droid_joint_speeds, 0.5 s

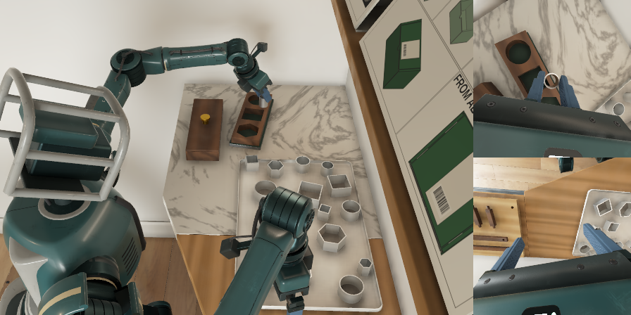R joints 144 57 -108 99 -56 113 -136, 370 -300 247, 0 0 -100, 0 100 0, 110. L joints 124 57 -121 73 90 -70 -142, 598 474 122, 46 18 -87, 39 -92 1, 27. Torso joints 266. Base. Camera 162 -763 986, 21 73 -65, 96 -27 0

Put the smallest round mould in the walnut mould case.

[0.00, 0.00, 0.00, 0.00, 0.00, 0.00, 0.00, 0.00, -0.23, -0.16, -0.01, -0.80, 0.17, 0.10, -0.35, 0.83, 0.000, 0.000, 0.000, 0.000]
